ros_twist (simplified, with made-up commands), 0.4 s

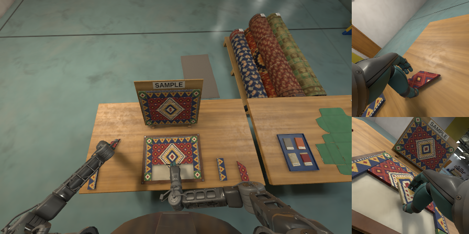R 175 17 855, 20 1 -98, 98 4 20, 45, tips 15 16 125, 23 75 125, 6 75 125, -10 43 56. L 329 488 851, 0 0 -100, -43 -90 0, 55, tips 15 -12 125, 24 -82 125, 6 -82 125, -10 -40 66. Base. Head 0 69. Camera 216 0 1737, 36 0 -93, 0 -100 0

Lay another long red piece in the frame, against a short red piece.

right_twist: {linear: {x: 0.002, y: 0.015, z: -0.010}, angular: {x: 0.00, y: -0.01, z: -0.01}}
right_gripper: {position: 0.030}
right_thumb: {thumb_x: 0.000, thumb_y: 0.000, thumb_z: 0.000}
right_index: {index_x: 0.000, index_y: 0.000, index_z: 0.000}
right_middle: {middle_x: 0.000, middle_y: 0.000, middle_z: 0.000}
right_ring: {ring_x: 0.000, ring_y: 0.000, ring_z: 0.000}
left_twist: {linear: {x: 0.005, y: 0.017, z: -0.019}, angular: {x: -0.01, y: 0.00, z: 0.05}}
left_gripper: {position: 0.055}
left_thumb: {thumb_x: 0.000, thumb_y: 0.000, thumb_z: 0.000}
left_index: {index_x: 0.000, index_y: 0.000, index_z: 0.000}
left_middle: {middle_x: 0.000, middle_y: 0.000, middle_z: 0.000}
left_ring: {ring_x: 0.000, ring_y: 0.000, ring_z: 0.000}
cmd_vel: {linear: {x: 0.000, y: 0.000}, angular: {z: 0.000}}
head: {pan: 0.00, tilt: 0.00}
